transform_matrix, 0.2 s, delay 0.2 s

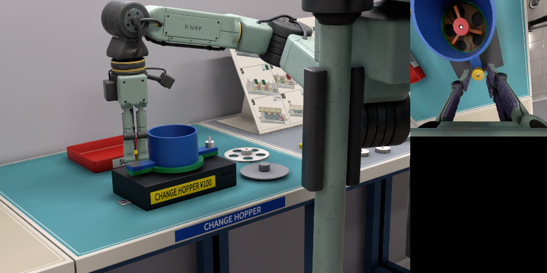R 523 323 107, 0 0 -100, -100 4 0, 34. Base. Camera -683 594 479, 91 -31 -28, -34 -94 -3
matrix: -0.040 -0.999 0.001 0.523 -0.999 0.040 0.002 0.323 -0.002 -0.001 -1.000 0.107; gripper: 0.034
base: 0.000 0.000 0.000

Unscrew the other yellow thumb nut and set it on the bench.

matrix: -0.646 -0.763 0.002 0.524 -0.763 0.646 0.000 0.323 -0.001 -0.001 -1.000 0.105; gripper: 0.032
